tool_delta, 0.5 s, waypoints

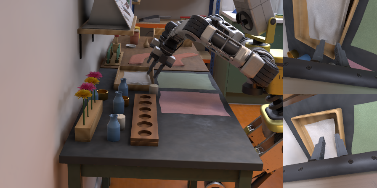R 70 484 1871, -48 88 0, 88 48 0, 25. L 67 484 1660, -48 88 1, 87 48 -1, 26. Base. Camera 1352, 1 33 94, 100 -3 0

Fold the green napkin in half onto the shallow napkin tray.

R513579444467501502515 L513579445466501501514
